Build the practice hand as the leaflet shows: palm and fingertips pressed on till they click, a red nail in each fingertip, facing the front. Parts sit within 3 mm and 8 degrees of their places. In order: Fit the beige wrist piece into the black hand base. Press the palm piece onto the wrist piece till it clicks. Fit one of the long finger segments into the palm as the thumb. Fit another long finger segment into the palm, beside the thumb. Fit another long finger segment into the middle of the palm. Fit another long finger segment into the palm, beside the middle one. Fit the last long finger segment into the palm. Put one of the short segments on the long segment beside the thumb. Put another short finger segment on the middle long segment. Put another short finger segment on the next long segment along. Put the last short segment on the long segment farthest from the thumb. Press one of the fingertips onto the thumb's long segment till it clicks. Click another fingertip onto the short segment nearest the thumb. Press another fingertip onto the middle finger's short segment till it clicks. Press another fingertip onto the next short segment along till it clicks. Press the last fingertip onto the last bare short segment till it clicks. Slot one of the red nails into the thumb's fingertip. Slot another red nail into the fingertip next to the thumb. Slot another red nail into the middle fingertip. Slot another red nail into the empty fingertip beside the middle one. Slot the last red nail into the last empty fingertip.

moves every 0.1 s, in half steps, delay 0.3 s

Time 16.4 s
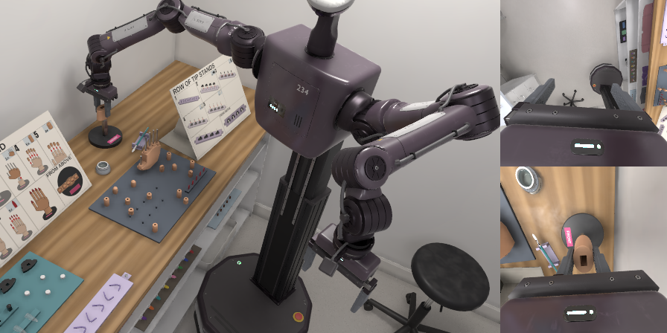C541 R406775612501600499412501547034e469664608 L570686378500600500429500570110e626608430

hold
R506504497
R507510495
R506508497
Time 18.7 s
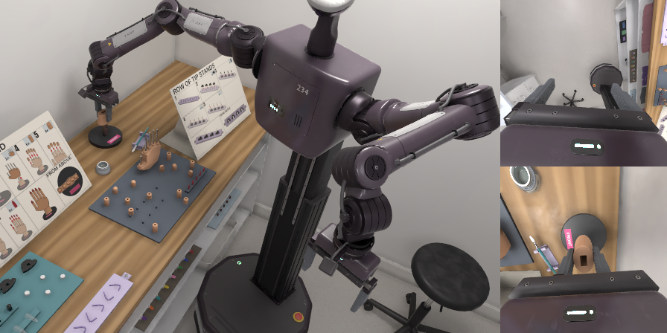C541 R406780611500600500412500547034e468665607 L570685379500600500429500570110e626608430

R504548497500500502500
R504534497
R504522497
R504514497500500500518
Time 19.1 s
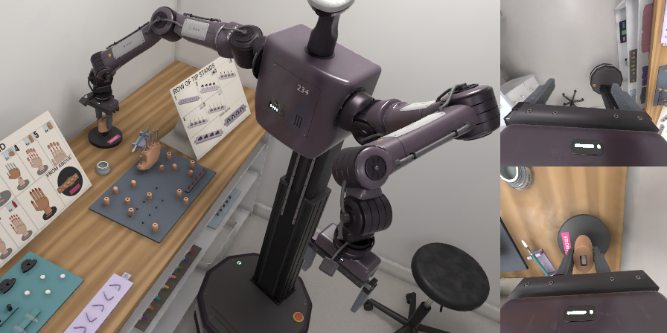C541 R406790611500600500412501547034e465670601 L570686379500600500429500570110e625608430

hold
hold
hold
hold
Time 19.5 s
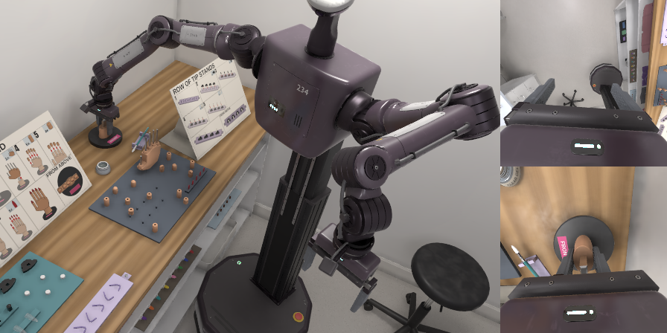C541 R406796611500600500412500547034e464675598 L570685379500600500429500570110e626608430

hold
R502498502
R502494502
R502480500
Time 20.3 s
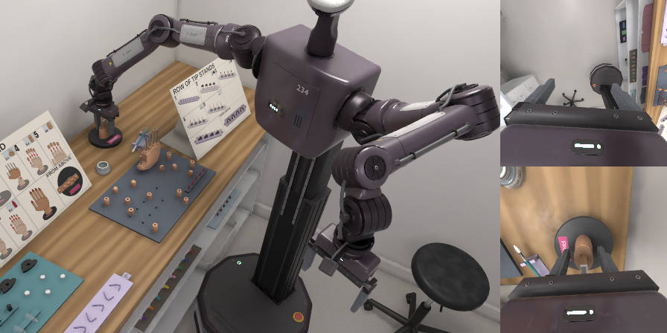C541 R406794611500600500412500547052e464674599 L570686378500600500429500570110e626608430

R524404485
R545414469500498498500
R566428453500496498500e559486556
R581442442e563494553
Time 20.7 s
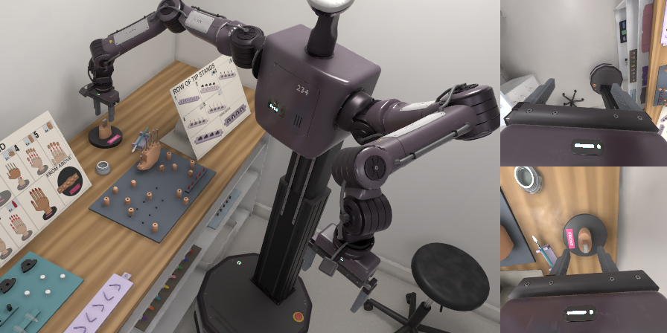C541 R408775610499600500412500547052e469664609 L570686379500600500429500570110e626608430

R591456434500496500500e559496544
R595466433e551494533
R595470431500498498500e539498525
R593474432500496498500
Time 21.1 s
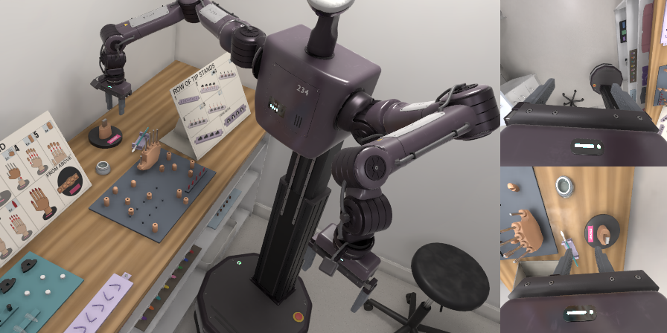C541 R422760599499600500411500545042e483659622 L570686379500600500429500570110e625608430

R588480437
R576490447e509482502
R560500460500498498500e500486500
R538512475
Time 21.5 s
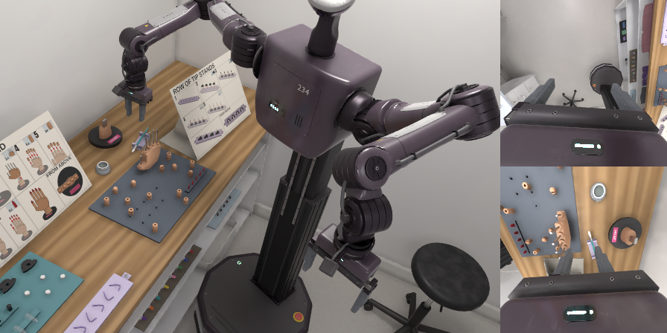C541 R443754584499600500410499543042e494659629 L570686378500600500429500570110e625608430

R522520486
R509520494
R504514501
R502506502
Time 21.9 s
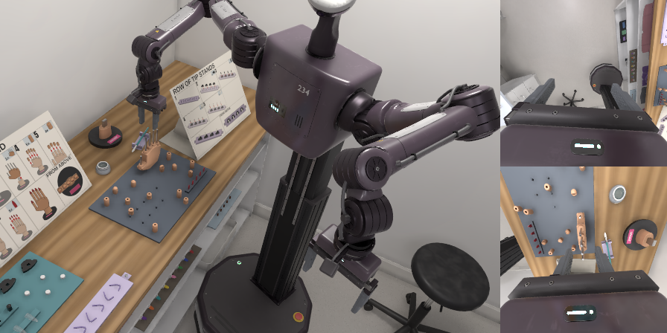C541 R454755576500600500409500542042e495656630 L570686378500600500429500570110e625608430

hold
hold
hold
hold
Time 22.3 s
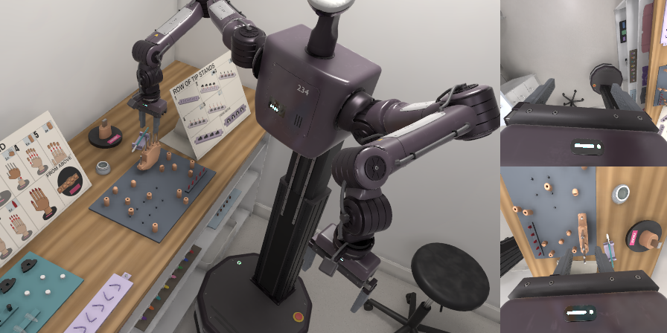C541 R454758576500600500409500542042e494656629 L570686378500600500429500570110e625608430

R502500502
hold
R501500504
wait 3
R504514499
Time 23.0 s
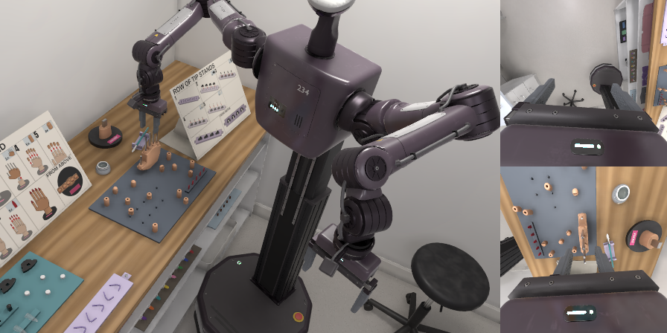C541 R454758576500600500409500542042e494656629 L570686378500600500429500570110e625608430

R506532501498502500500
R504552501
R502566500
R502566502
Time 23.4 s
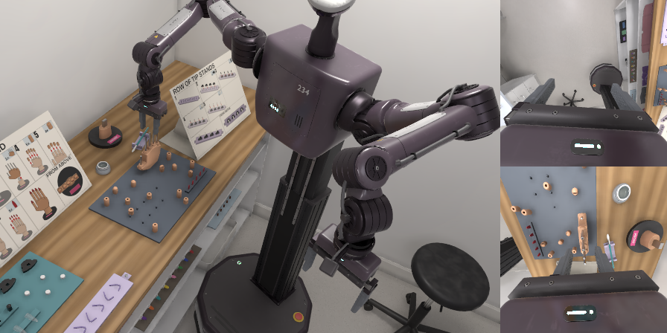C541 R454761576500600500409500542042e494656629 L570686378500600500429500570110e625608430

R502558502
R502546500
R502532502
R504520501
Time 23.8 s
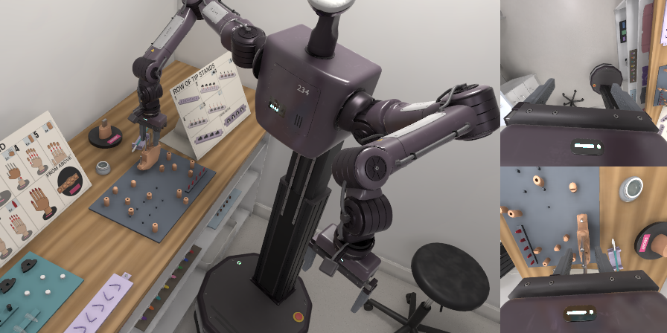C541 R454775576501600499410501543042e487657625 L570686378500600500429500570110e625608430

R504512501
hold
hold
R500498500500500500460
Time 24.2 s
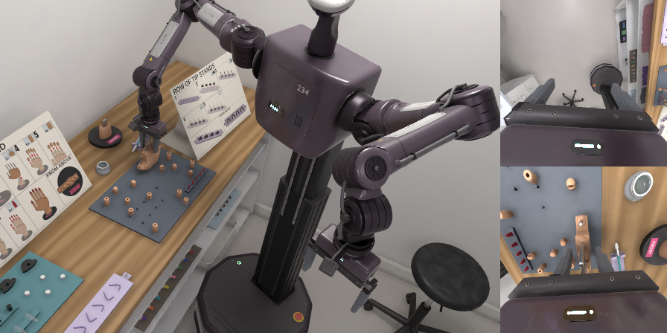C541 R454782576500600499410501543042e482658621 L570686378500600500429500570110e626608430

R500498500500500500460
R502498500500500502460
R502498500500500502460
hold
hold
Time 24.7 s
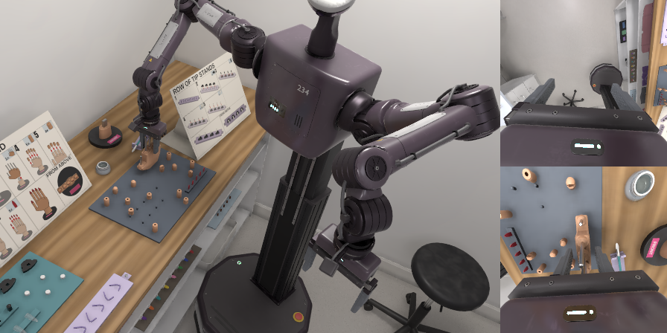C541 R454782576501600499410501543040e482659621 L570686378500600500429500570110e625608430

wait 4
R502480502e512500510
R502458502e526498520
R496430501e537496526
R488408500
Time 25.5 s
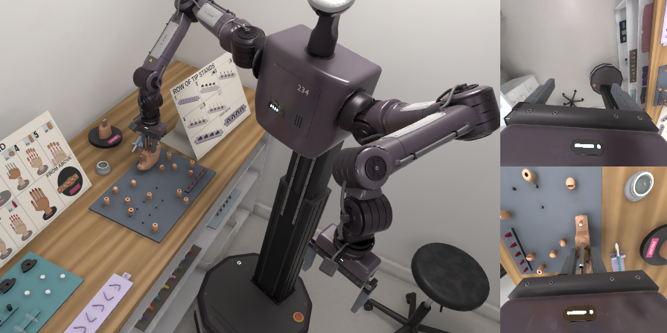C541 R454782576500600500410500543025e482658621 L570686378500600500429500570110e625608430

R464406505500502500500
R439418511
R410440521502504498500
R390462531
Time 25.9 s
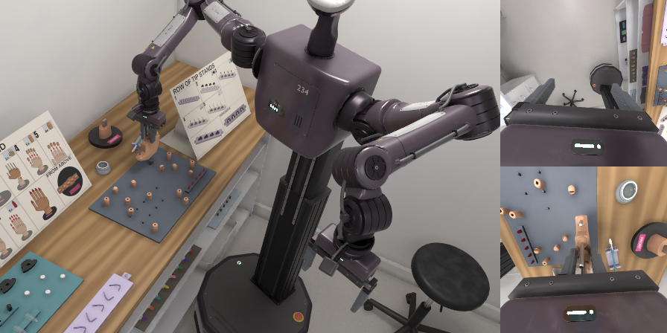C541 R453768576499600499410500543025e490657627 L570685379500600500429500570110e626608430

R387478548500504500500
R394488565e460508473
R407494581500502502500e462512471
R421496588500504502500
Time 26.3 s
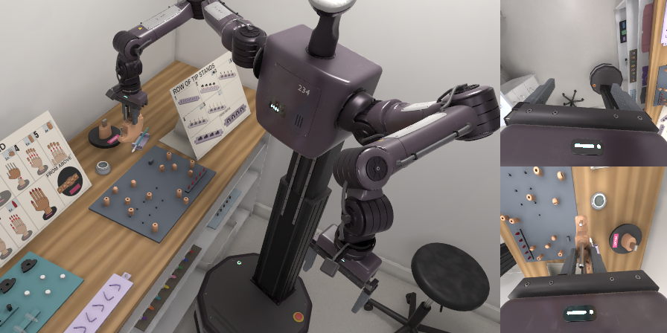C541 R434754581501600500411501545025e486657624 L570686378500600500429500570110e625608430

R440502581
R458512567503502504500
R476520545
R488522525
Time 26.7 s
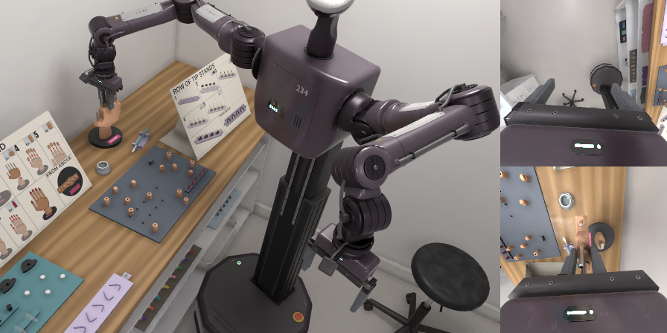C541 R412753597501600499412502547025e478659618 L570685379500600500429500570110e626608430

R498518509
R503512504
R504504501
hold
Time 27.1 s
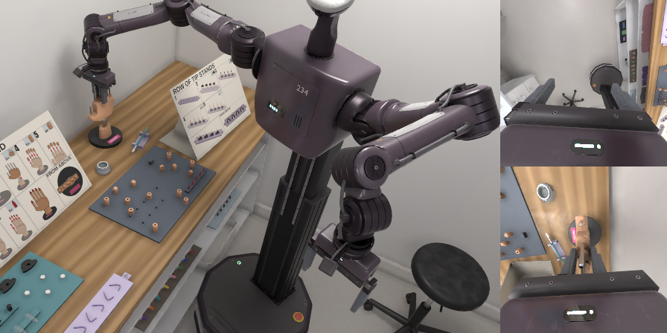C541 R405758608500600500412500548025e474660614 L570686378500600500429500570110e626608430

hold
R504498499
hold
R504502499
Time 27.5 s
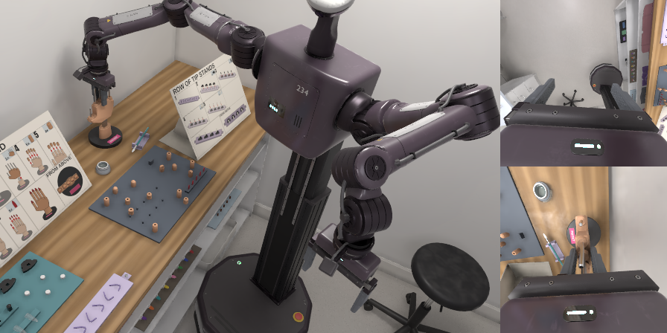C541 R405760608500600500412500548025e473661613 L570685379500600500429500570110e626608430

R504504501
R504504501
R502504502
R502504502
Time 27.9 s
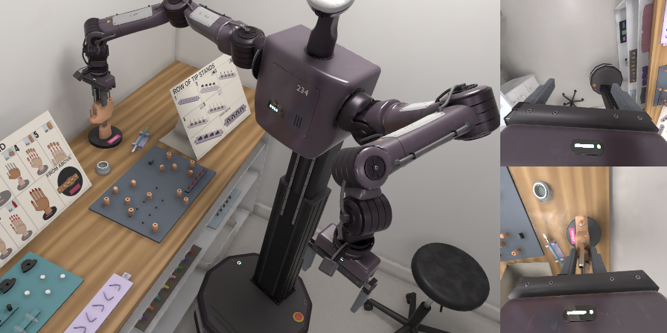C541 R405761608500600500412500548025e473661613 L570686378500600500429500570110e626608430

R504504499
R504506499500500500500
R502504500
R502500502
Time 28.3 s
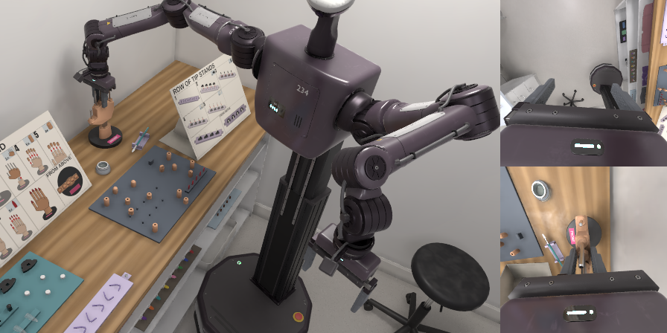C541 R405762608500600500412500548025e472661612 L570686378500600500429500570110e626608430

R504498499
hold
hold
hold
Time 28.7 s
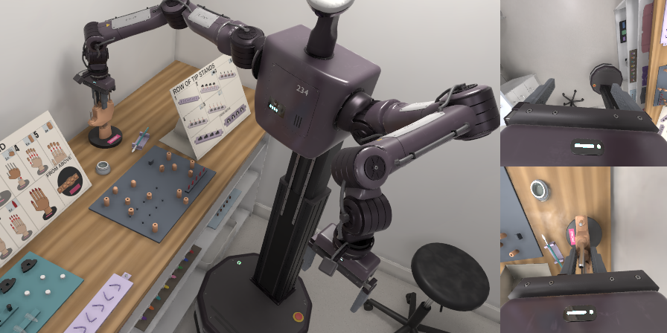C541 R405764608500600500412501548025e472661612 L570686378500600500429500570110e626608430

hold
R504496499
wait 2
R506506499
R506516499
R506520497
R504518497
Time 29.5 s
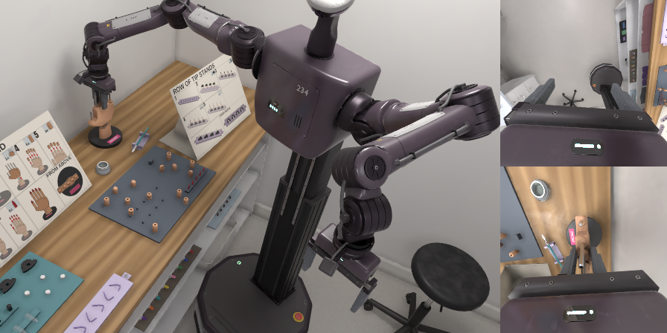C541 R405764608500600500412500548025e472661612 L570686378500600500429500570110e626608430

R504518497
R504516499
R506522499
R504526499
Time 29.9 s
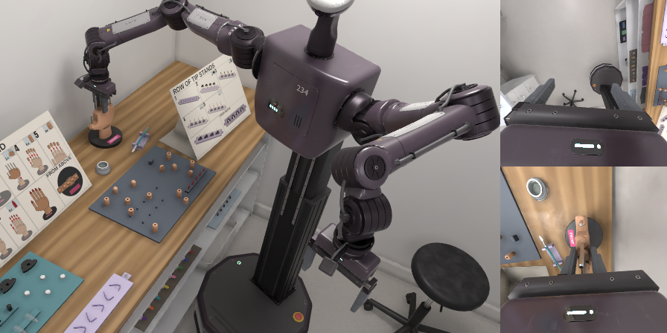C541 R405768608500600500412500548025e471662611 L570685379500600500429500570110e626608430

R504526497
hold
hold
R506516497
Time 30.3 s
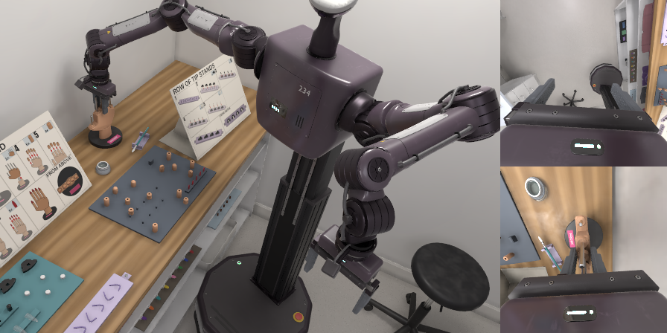C541 R405769608499600500412499548026e470663609 L571686378500600500429500570110e625608430

R506508497
R506500497
R506494497
R506492497
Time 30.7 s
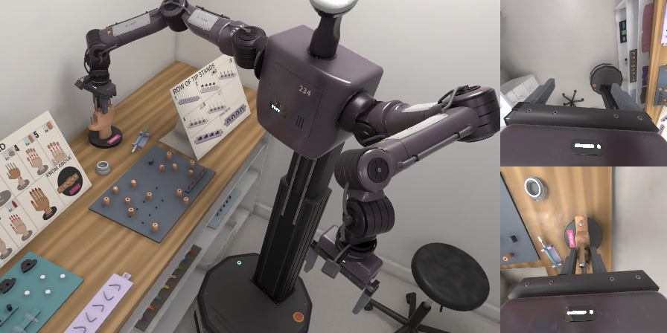C541 R405769608499600500412499548025e470663610 L571686378500600500429500570110e625608430

hold
hold
hold
R506494497
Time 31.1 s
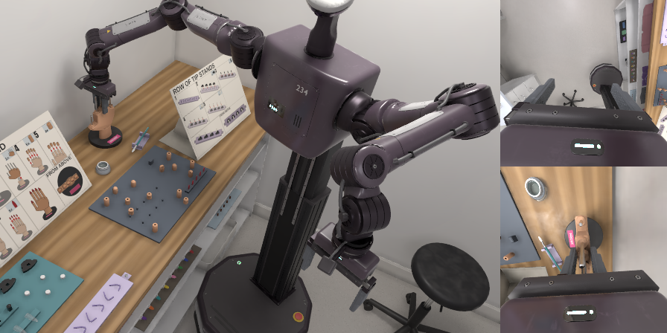C541 R405769608500600500412500548025e471662611 L570685379500600500429500570110e625608430

R506498497500498498517
hold
hold
hold
hold
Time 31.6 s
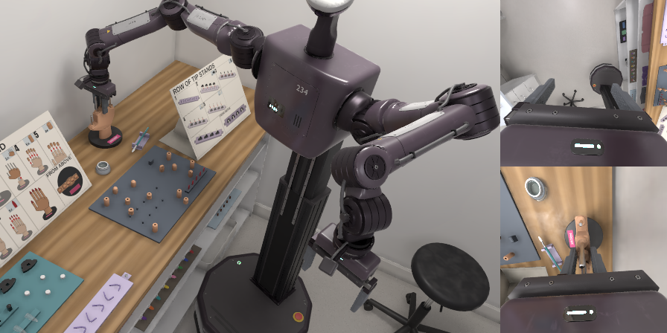C541 R405769608500600500412500548025e471662611 L570685379500600500429500570110e626608430

R502498502
hold
hold
hold
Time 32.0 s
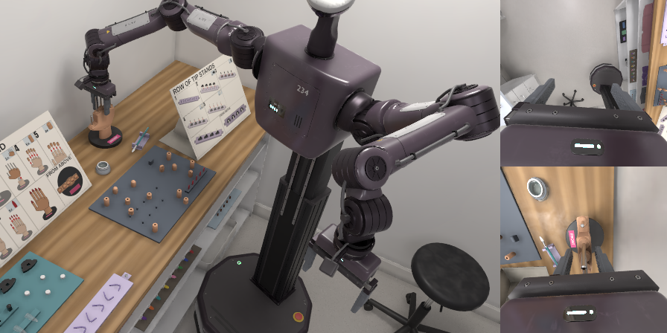C541 R405769608500600500412500547042e471662610 L570686378500600500429500570110e626608430

hold
hold
R502480500
R502458500
R504432501
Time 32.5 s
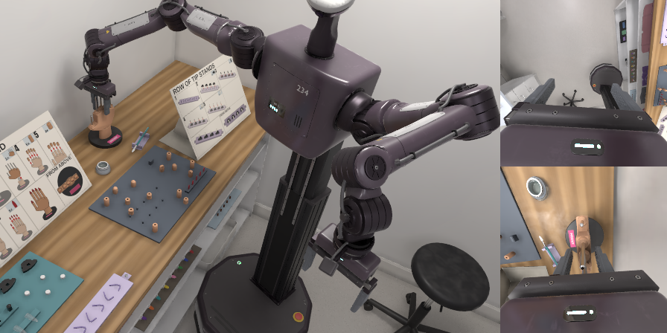C541 R405769608501600500412501547042e470663610 L570685379500600500429500570110e626608430

R504416501500500500488
R506418501
R510430498
R527448491
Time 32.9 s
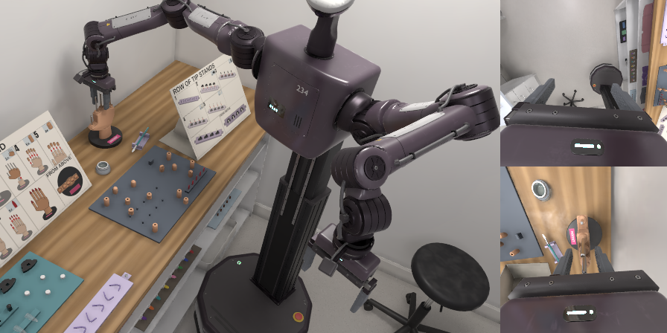C541 R405763608500600500412500547042e473661613 L570686378500600500429500570110e626608430

R552470482
R581490477
R604506470e565466543
R614524466e562458535
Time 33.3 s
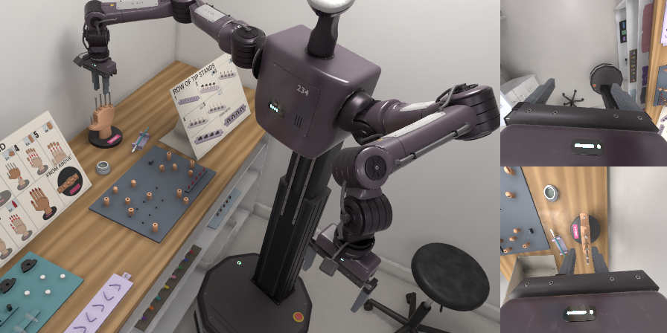C541 R407745607500600500412500547030e478658618 L570686378500600500429500570110e625608430

R615538464e554468527
R607552466
R602564469
R596572470
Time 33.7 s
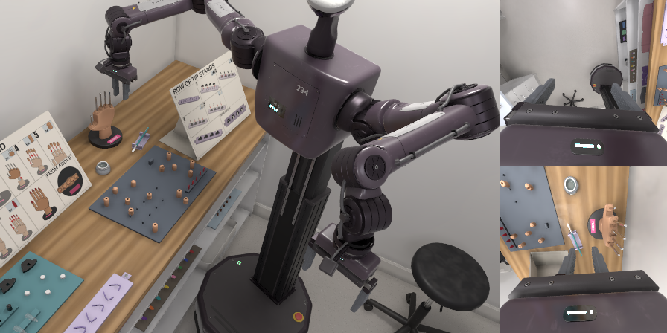C541 R425746602500600500412500547030e492652627 L570685379500600500429500570110e626608430

R592576472
R587580475e491510498
R579582477e478516494
R561572480e467518488
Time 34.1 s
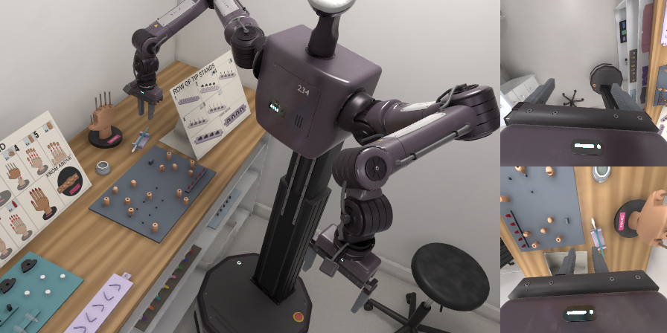C541 R451761594500600500412500547030e499648630 L570686378500600500429500570110e625608430

R544560488e464520484
R529548492e466514484
R516536497e473512487
R508524500e477508486
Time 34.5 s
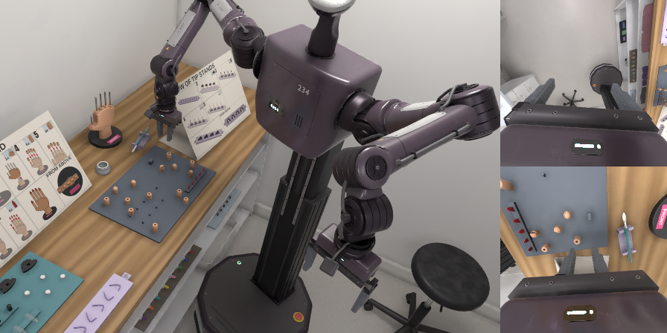C541 R466777589501600500412501547030e494651629 L570685378500600500429500570110e625608430

R504514501e484504491
R504506501e491502494
R500500498498500502500
hold
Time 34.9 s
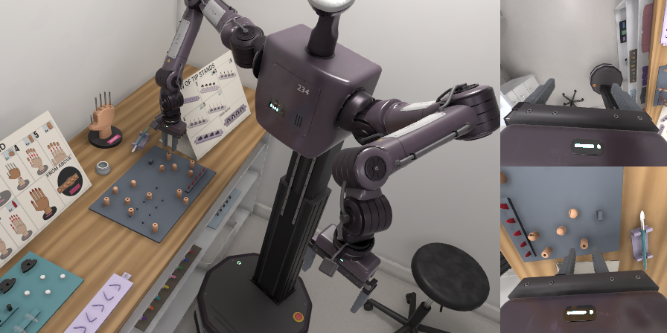C541 R471787587500600500412500548030e488654625 L570686378500600500429500570110e625608430

hold
hold
hold
R500500502
